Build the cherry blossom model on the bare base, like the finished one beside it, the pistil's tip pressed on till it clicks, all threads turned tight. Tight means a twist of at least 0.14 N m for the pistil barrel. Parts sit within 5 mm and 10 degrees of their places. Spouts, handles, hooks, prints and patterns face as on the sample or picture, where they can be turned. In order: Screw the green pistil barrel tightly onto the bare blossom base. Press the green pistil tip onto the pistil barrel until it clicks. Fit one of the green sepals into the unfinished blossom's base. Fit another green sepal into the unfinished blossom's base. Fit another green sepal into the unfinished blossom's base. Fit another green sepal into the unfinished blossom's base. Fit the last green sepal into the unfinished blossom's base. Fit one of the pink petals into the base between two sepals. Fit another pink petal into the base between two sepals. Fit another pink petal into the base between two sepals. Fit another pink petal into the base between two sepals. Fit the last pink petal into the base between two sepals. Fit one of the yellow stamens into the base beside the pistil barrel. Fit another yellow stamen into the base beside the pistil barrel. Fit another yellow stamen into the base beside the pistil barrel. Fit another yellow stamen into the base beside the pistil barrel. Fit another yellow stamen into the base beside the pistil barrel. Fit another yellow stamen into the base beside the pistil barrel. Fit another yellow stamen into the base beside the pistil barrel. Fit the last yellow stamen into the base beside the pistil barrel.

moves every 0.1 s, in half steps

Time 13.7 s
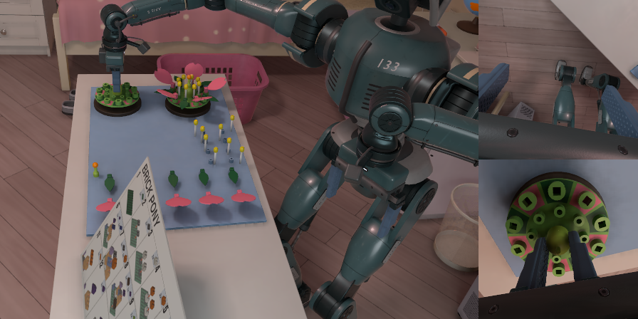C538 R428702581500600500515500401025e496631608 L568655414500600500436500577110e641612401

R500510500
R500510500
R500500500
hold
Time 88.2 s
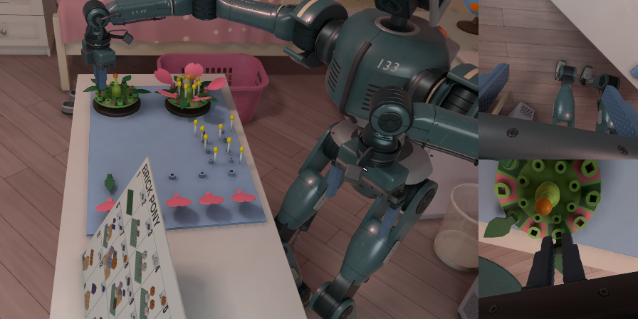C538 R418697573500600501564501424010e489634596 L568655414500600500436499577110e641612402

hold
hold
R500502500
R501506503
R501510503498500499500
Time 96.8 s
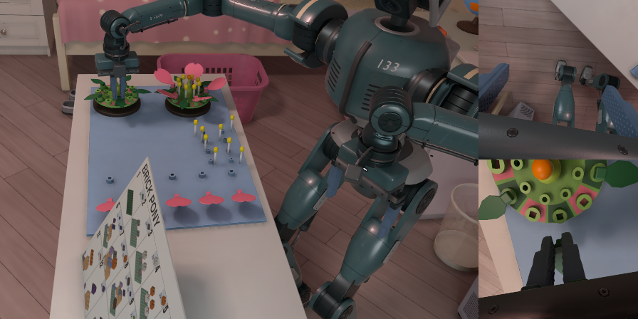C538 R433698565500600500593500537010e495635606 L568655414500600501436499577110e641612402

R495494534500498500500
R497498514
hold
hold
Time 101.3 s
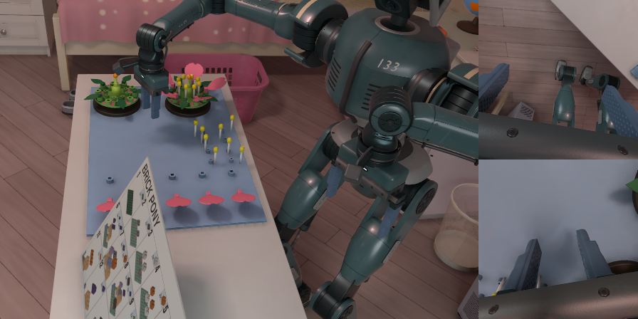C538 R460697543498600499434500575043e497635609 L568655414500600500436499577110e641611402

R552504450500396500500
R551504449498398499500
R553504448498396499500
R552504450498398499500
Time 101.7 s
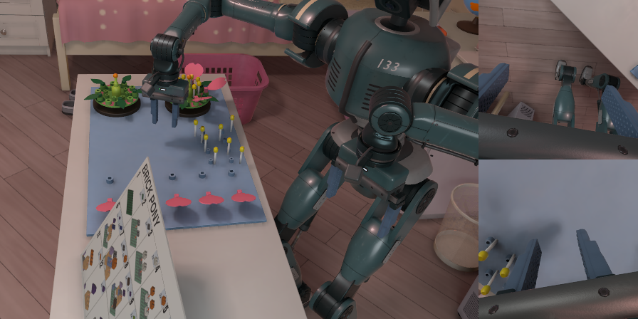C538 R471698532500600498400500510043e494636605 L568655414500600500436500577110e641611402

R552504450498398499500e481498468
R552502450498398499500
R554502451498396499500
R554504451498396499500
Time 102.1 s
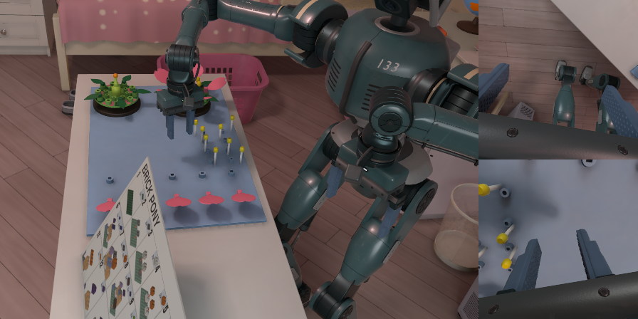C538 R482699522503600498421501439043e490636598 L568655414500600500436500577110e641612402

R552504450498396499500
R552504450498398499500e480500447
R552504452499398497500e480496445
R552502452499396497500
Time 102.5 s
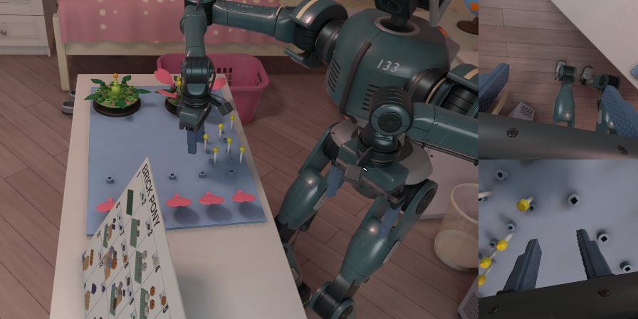C538 R493699511505600499484500401043e486636588 L568655414500600500436500577110e641612402

R552504450499396497500
R552504452499398497500
R552504452501396498500
R552502452500396500500
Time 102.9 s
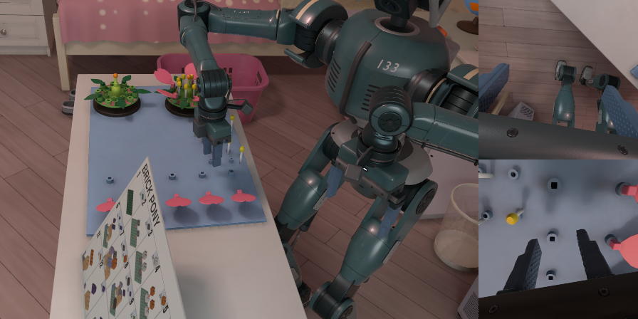C538 R504700501506600503556499417043e483638573 L568655414500600500436500577110e641612402

R552502452498396499500e496496423
R552504452501396498500
R550504451501398498500
R547502454501404498500
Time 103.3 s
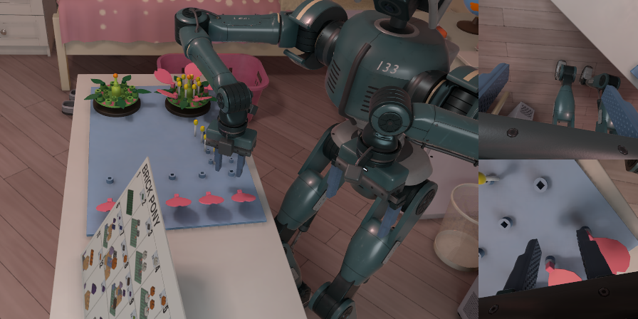C538 R515701490503600506597498478043e483637557 L568655413500600500436500577110e641612402

R543502460500414500500
R532502468500436500500
R520504479500458500500
R509502491500480500500
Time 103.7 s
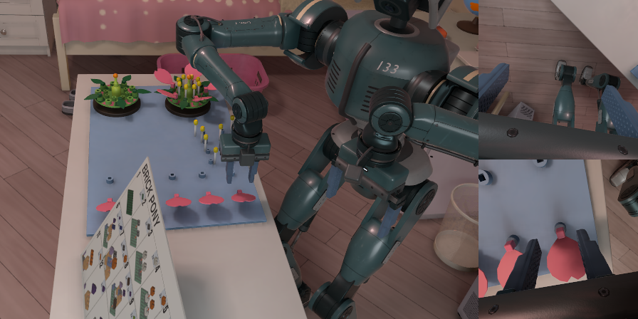C538 R521701485500600507598498519043e484638546 L568655413500600500436500577110e641612402

hold
R500500500
hold
R497500501500500500493
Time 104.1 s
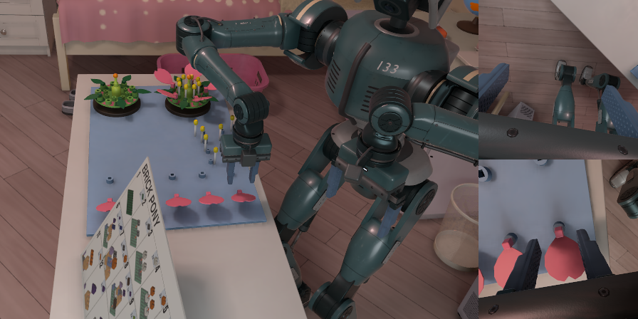C538 R521701484500600507598498520043e484638546 L568655414500600500436499577110e641612402

R499508504
R500520506498498499493
R500532506498496499493
R499536504498498499493
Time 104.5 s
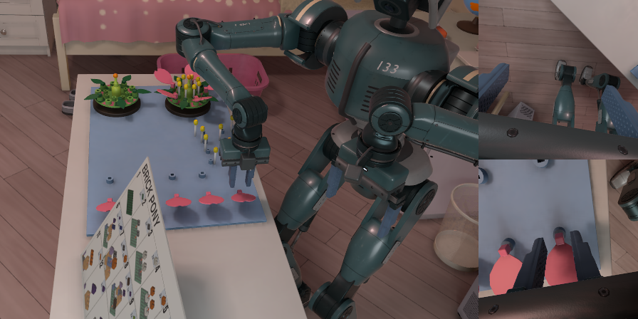C538 R521706486501600506598498522025e484640547 L568655414500600500436499577110e641612402

R499534502500500500494
R500530500
R501522498
R500512500
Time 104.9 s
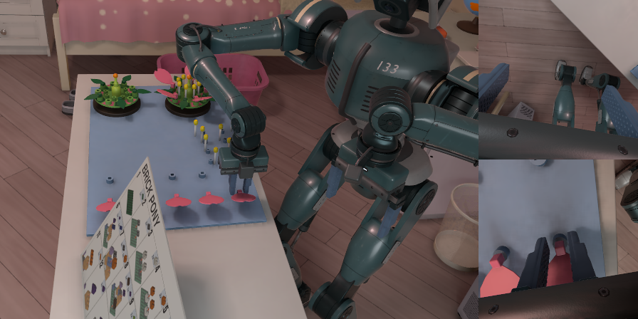C538 R521712486501600507598498522023e485643547 L568655413500600500436499577110e641612402

hold
R500502500
R500500500500500500493
hold
R500500500
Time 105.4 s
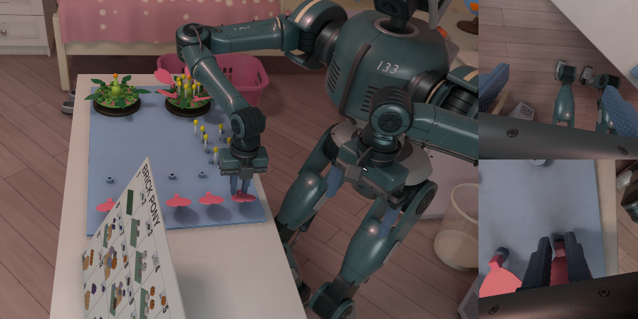C538 R521712486501600507598498522016e485643547 L568655413500600500436499577110e641612402

R500500500500500500493
hold
R500500500500500500496
hold
R500500500500500500496
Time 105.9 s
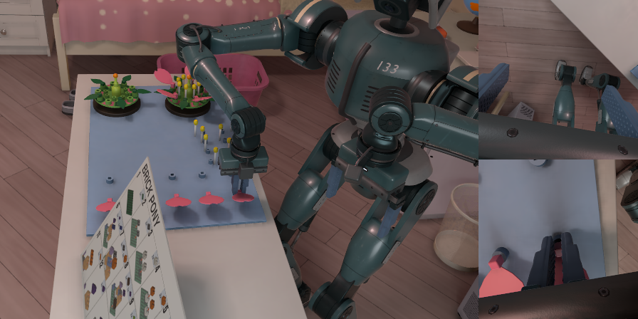C538 R521712486501600507598498522009e485643547 L568655414500600500436499577110e641612402

hold
R500500500500500500497
R500500500500500500497
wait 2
R500488500
R499474502
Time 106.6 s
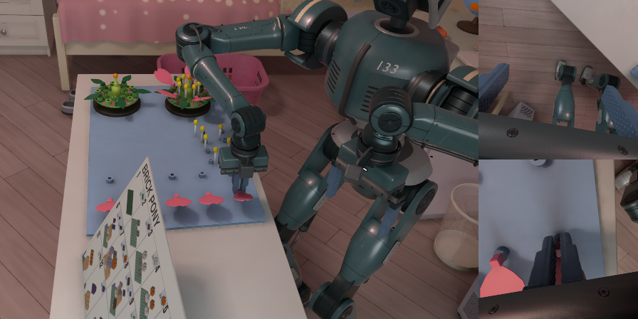C538 R521710486501600506598498522008e485643547 L568655413500600500436499577110e641612402

R493466508500506500500
R484468518500514500500
R464468539498532499500
R446468560498548499500
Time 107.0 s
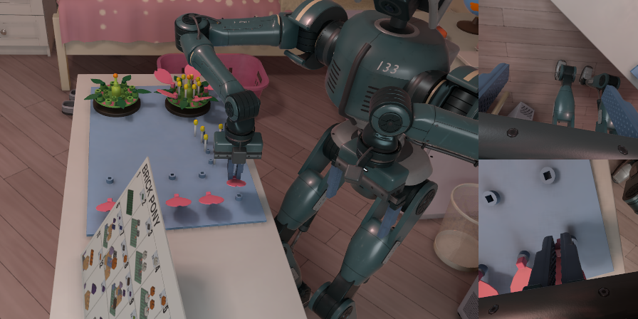C538 R515703491502600505600498506008e483640553 L568655413500600501436499577110e641612402

R428468577497562501500
R418470587499570502500
R415468590500574500500
R415468592498574499500
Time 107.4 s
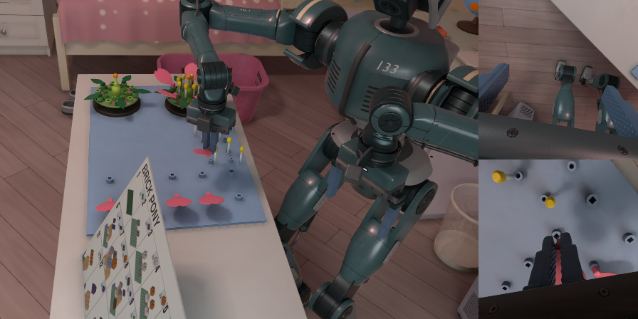C538 R499697510503600503590498456008e484637578 L568655413500600501436499577110e641612402

R417470592497574501500
R417470592499574502500e536486601
R413468591501576503500e542488590
R413470591499574502500e542492577
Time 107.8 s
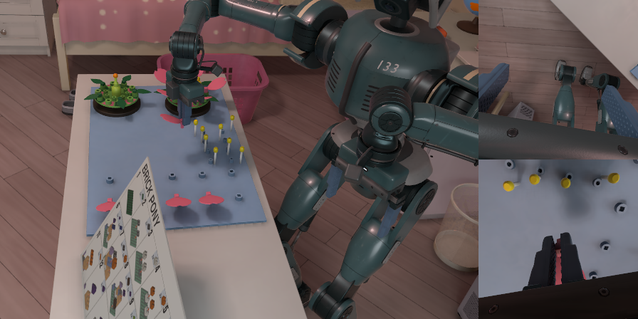C538 R481690529503600501554499416008e491634600 L568655414500600501436499577110e641612402

R415472590499574502500e542496565
R413470591499574502500
R415472592502572501500
R415472592502574501500
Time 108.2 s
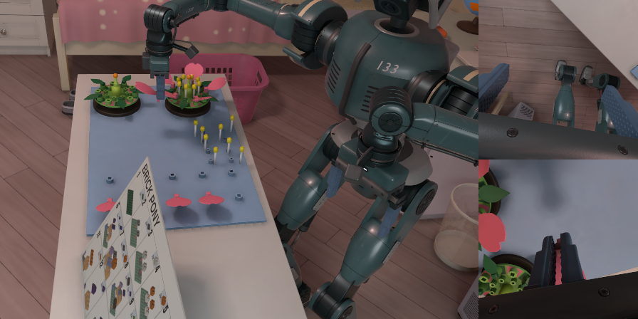C538 R463684549502600499503499400008e499634612 L568655414500600501436499577110e641612402

R415474592501576503500
R415476592501574503500
R415482592502572501500
R413488589502572501500
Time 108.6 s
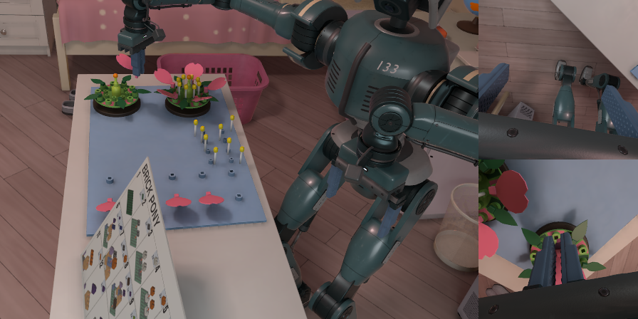C538 R445679568501600499450500413008e502634615 L568655414500600500436499577110e641612402

R413498591504574501500
R415510590503572503500
R422532582501566503500
R433550568502558501500
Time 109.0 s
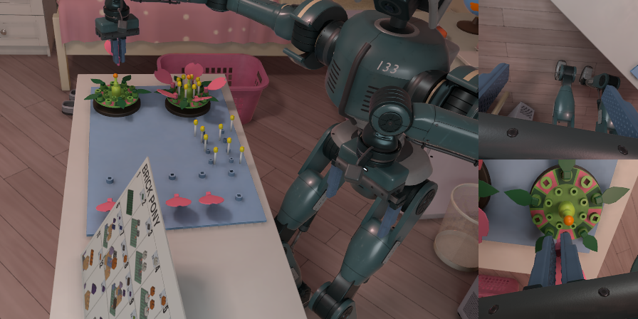C538 R428683587500600500414500449008e499634612 L568655414500600500436499577110e641612402

R451566545502540501500e480504472 Le500500500
R471570524503522503500
R486556510
R495538503502502501500
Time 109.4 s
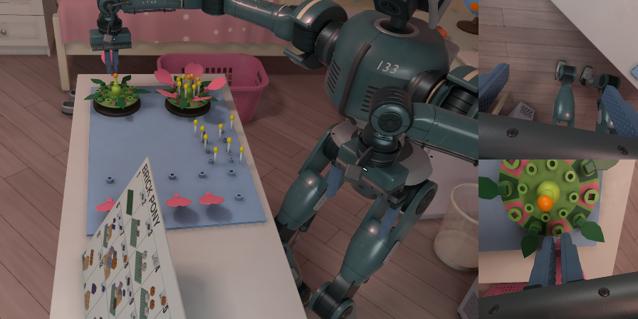C538 R423696592500600501407500462008e496635608 L568655414500600500436499577110e641612402

R498518499
hold
R501500498
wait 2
R501504498
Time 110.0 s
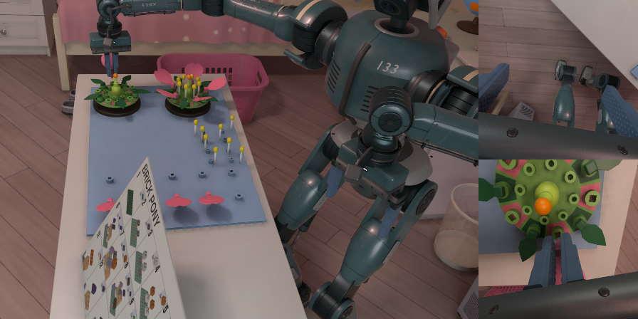C538 R423697592500600502407501462008e496636607 L568655414500600500436499577110e641612402

R503508497
R503510497498500499500
R501510498
R500510500
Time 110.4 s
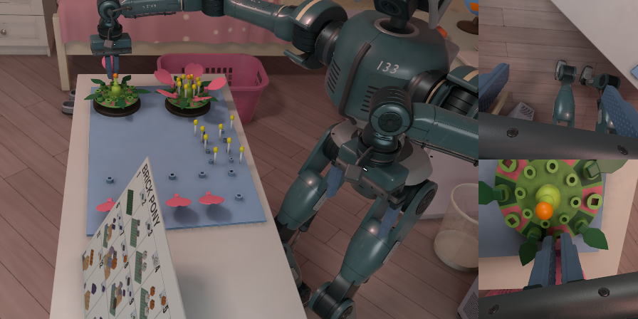C538 R423699591500600501407500462008e496636608 L568655414500600500436499577110e641612402

R500512500
R500512500
R500510500
R500510500
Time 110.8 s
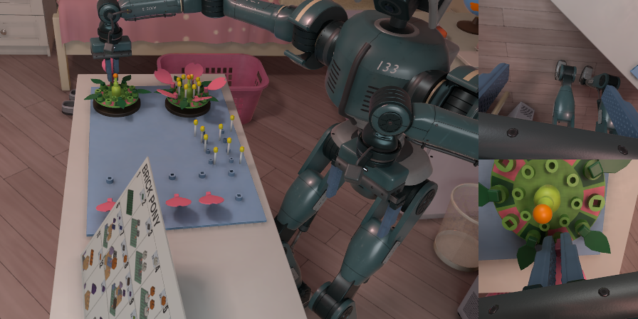C538 R423701591500600501407500462008e496637607 L568655414500600500436499577110e641612402

R500512500
R500516500
R501518498
R501518498
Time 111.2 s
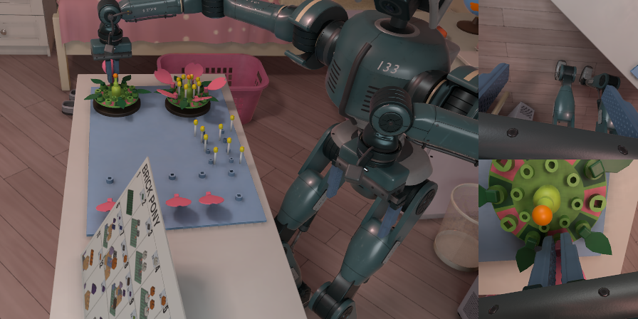C538 R423702592500600501407500462008e496637607 L569655413500600501436499577110e641612402

R501520498
R498522499
R499524497
R499524497
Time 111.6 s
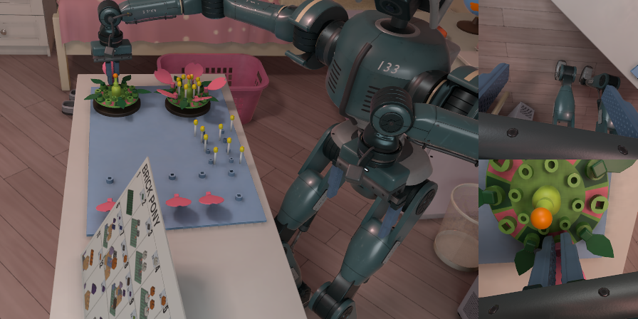C538 R423704592500600501407500462008e495637607 L569655413500600501436499577110e641612402

R498504499
hold
hold
hold
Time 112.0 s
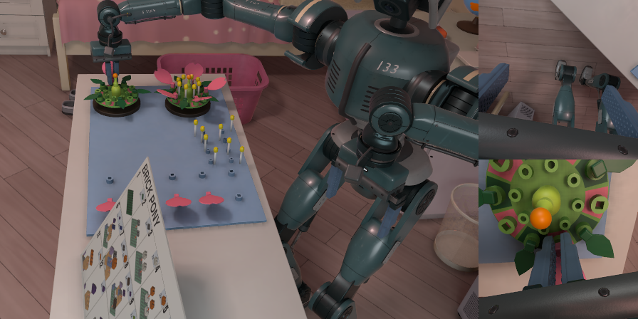C538 R423704591500600501407501462008e495637607 L568655413500600501436499577110e641612402

hold
hold
R500502500
hold
hold
hold
R500500500
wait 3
R500500500500500500509
